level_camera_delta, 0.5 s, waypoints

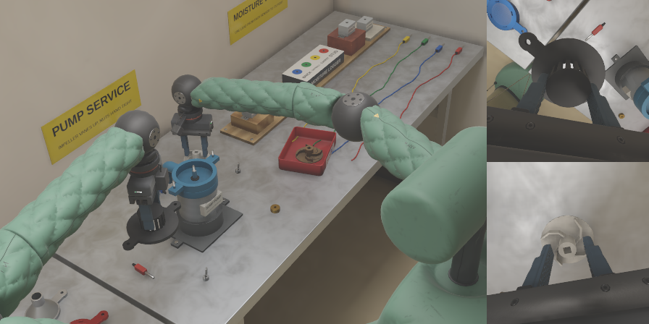R -213 1172 1610, 1 100 0, -99 1 17, 44. L -252 943 1082, 0 100 0, 11 0 99, 55. Camera 1199, -4 60 80, 100 6 0

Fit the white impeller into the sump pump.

R500500500500499500460 L500500500501500500490
